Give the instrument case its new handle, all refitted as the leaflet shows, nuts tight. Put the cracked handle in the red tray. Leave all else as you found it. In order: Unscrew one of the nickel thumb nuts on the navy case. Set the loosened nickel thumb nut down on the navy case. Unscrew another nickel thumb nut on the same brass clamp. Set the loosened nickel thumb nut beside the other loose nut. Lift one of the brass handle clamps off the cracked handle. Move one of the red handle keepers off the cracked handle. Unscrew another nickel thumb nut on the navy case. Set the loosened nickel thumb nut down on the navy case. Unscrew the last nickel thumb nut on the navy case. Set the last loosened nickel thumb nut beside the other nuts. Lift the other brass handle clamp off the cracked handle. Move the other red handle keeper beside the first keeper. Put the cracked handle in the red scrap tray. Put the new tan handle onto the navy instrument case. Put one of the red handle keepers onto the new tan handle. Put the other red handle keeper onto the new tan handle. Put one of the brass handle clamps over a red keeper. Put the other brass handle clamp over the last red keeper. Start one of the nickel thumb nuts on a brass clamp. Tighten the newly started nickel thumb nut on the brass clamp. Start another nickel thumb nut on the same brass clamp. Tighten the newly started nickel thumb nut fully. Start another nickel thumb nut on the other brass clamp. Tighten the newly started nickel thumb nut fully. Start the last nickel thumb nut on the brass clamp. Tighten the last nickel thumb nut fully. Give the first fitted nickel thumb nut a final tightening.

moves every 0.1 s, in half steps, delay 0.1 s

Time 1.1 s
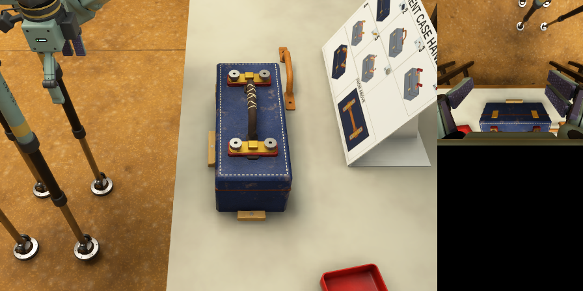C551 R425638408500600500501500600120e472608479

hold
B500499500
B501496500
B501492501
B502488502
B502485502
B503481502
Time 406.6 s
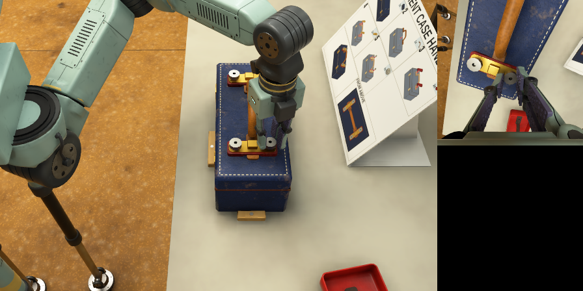C551 R522661388500600500596500528022e454614446

R500500500500610500500
R502500501500610500500
R502500501500612500500e510518503
R502500501499610502500
R502500501499612502500e500498500
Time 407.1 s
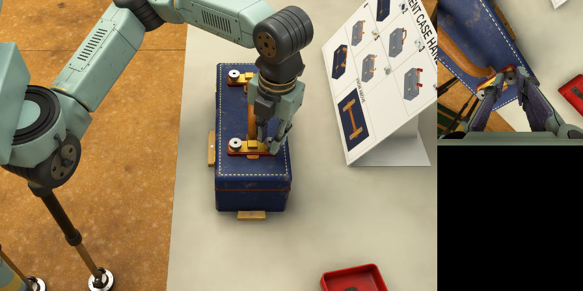C551 R522661389500600500574500433022e459624449

R502500501500610500500e498500501
R500500500501610498500e496496501
R500500500500610500500e500502500
R500500500500610500500e498496499
R502500501500612500500e502504501
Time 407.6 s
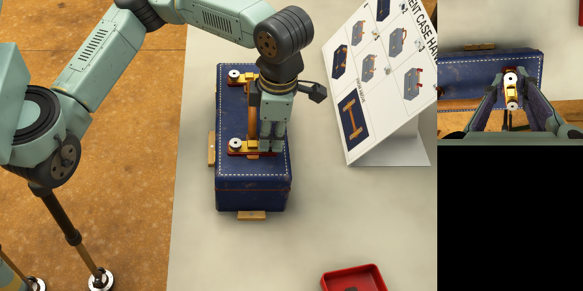C551 R522661389500600500482500402022e459624449

R500500500500610500500e498496499
R500500500500612500500e502502499
R500500500500612500500e498496499
R500500500500612500500e504504499
R500500500500612500500e501496498
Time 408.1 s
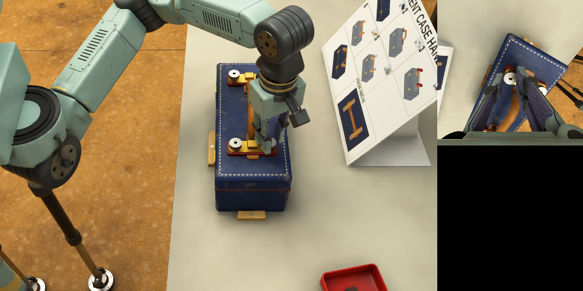C551 R522661388500600500406500465022e459624449

R500500500500610500500e502502499
R500500500500610500500e501496498
R500500500500612500500e504504499
R500500500500612500500e501496498
R500500500500612500500e502502499
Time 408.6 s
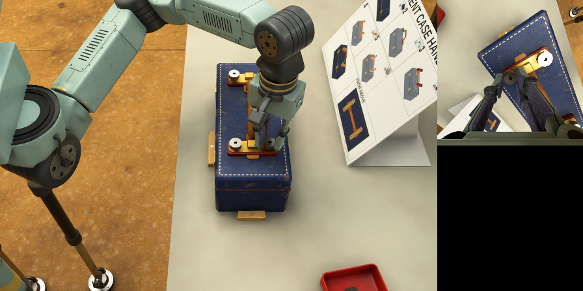C551 R522661388500600500421500561022e459625449

R500500500500612500500e499494498
R500500500501612498500e502502499
R500500500501614498500e498496499
R500500500500610500500e502504501
R500500500500598500500
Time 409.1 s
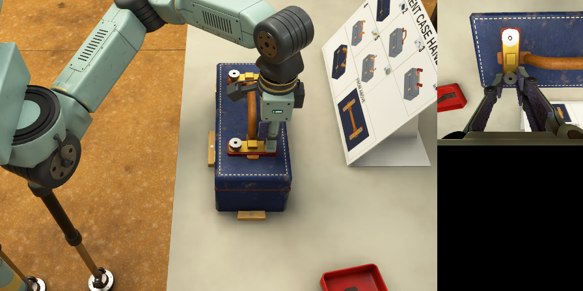C551 R522661388500600500512500599022e459625449

R500500500500584500510
R500500500500550500507
hold
R501500498500502500500
R500500500500496500500
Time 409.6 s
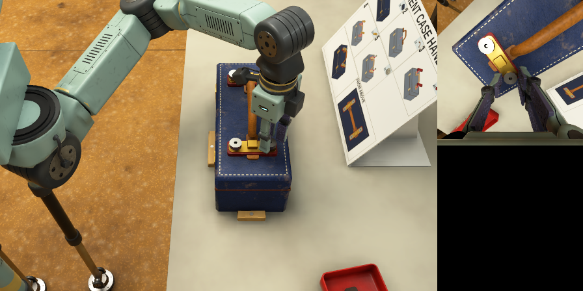C551 R522661388500600500557500582030e461629449

R500502500500478500500
R500502500500454500500
R500500500500424500500
R500498500500402500500e480460496
R502498501500392500500
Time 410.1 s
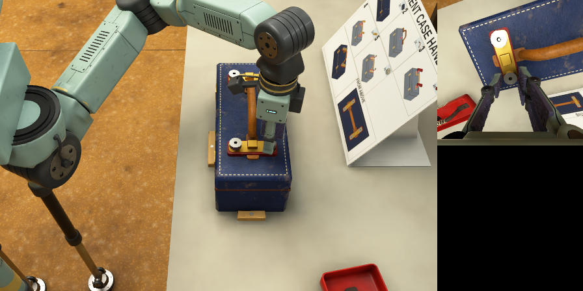C551 R522661388500600500519500598030e460626449

R502500501500386500500
R500500500500386500500
R497500497500390500500e489480497
R497500495500390500500e499502502
R501502498498388499500e499502502
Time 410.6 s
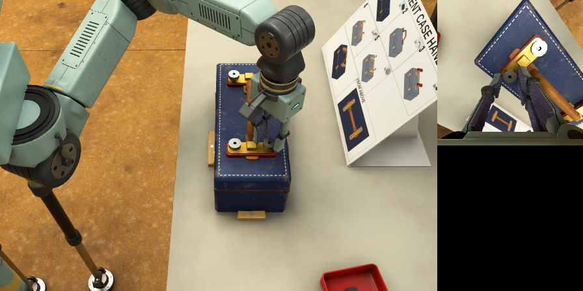C551 R522661388500600501425500566030e455616447

R500502500498388499500e498500501
R500502500500388500500e496496499
R500500500500386500500e502504501
R499498502500388500500e499502502
R499500502500388500500e499502502
